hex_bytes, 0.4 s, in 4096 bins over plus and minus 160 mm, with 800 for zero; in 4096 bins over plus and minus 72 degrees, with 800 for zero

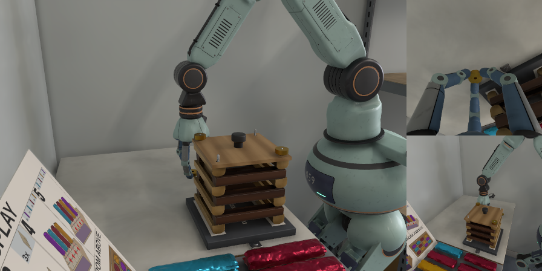R -31 382 883, 1 100 0, 66 0 -75, 21, tips 0 -17 147, 17 10 148, -16 11 148. Base. Camera 444, 0 31 95, 100 0 0

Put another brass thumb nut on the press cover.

87D8E4362801802605F33800800800800800800800800800800800800
